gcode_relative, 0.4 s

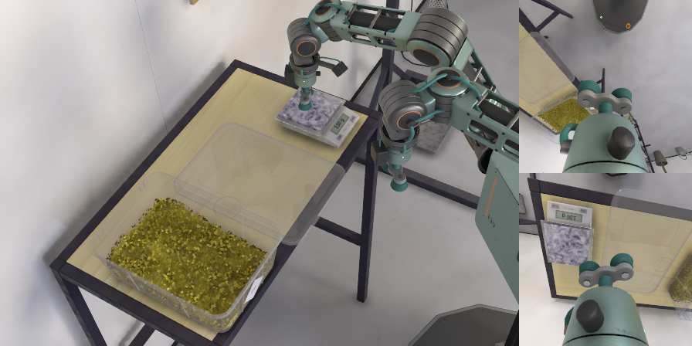R 452 -451 198, 0 0 -100, 36 93 0, 40. L 385 -51 350, 0 0 -100, 0 100 0, 40. Camera 775 782 1459, -10 -63 -77, -97 23 -7

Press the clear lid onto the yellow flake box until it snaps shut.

T1 G91 G1 X21.2 Y16.2 Z-45.6 A-0.1 B0.0 C-23.2 S40.0
